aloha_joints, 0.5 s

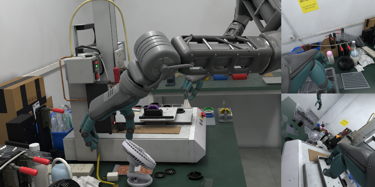R joints 36 64 -98 114 -66 -15 96, 336 -139 230, 35 21 -91, 38 86 34, 10, tips 15 29 124, 15 64 125, 6 43 74, -10 40 66. L joints -40 30 63 94 78 -66 -17, 230 690 367, 15 -29 -94, -88 -48 0, 60, tips 15 -9 125, 21 -84 125, 5 -84 125, -13 -85 122. Torso joints 621. Base. Camera -155 1274 629, 45 -86 -24, -89 -45 -7
[-0.695, 0.526, 1.101, 1.644, 1.353, -1.157, -0.301, 0.62, 0.015, -0.009, 0.125, 0.021, -0.084, 0.125, 0.005, -0.084, 0.125, -0.013, -0.085, 0.122, 0.620, 1.111, -1.706, 1.987, -1.150, -0.258, 1.684, 0.10, 0.015, 0.029, 0.124, 0.015, 0.064, 0.125, 0.006, 0.043, 0.074, -0.010, 0.040, 0.066, 0.621, 0.000, 0.000, 0.000]

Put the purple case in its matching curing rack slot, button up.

[-0.695, 0.526, 1.102, 1.645, 1.354, -1.157, -0.302, 0.62, 0.015, -0.009, 0.125, 0.021, -0.084, 0.125, 0.005, -0.084, 0.125, -0.013, -0.085, 0.122, 1.217, 0.823, -2.121, 1.827, -0.659, -0.024, 1.357, 0.12, 0.015, 0.028, 0.125, 0.015, 0.065, 0.126, 0.006, 0.043, 0.074, -0.010, 0.040, 0.066, 0.621, 0.000, 0.000, 0.000]
